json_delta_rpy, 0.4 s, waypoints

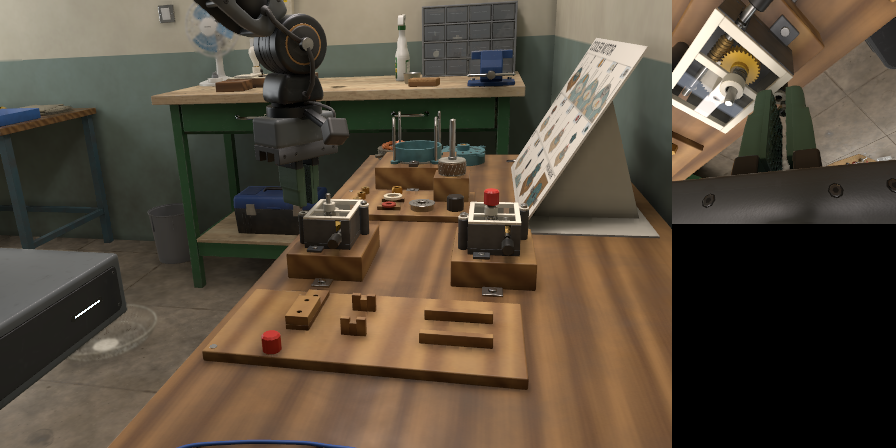R 376 323 104, 0 0 -100, -56 -83 0, 8. Base. Camera 621 -396 308, -25 92 -31, 97 25 -5

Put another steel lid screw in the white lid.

{"arm": {"position": {"x": -0.8, "y": 2.8, "z": -2.3}, "rotation": {"roll": 0.2, "pitch": -0.1, "yaw": 2.8}, "grip": 0.00}}
